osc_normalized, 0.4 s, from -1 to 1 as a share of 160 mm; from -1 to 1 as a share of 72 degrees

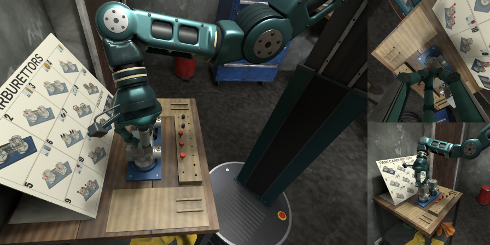R 507 -222 146, 1 0 -100, -29 -96 0, 0, tips 0 -8 153, 8 4 152, -6 3 151. Base. Camera 657 40 520, -52 -46 -72, -72 69 8

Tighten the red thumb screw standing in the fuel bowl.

[-0.001, -0.003, -0.002, -0.002, 0.001, -0.661, 0.83, 0.000, 0.079, -0.043, -0.095, -0.060, -0.065, 0.093, -0.056, -0.065, 0.000, 0.000, 0.000]
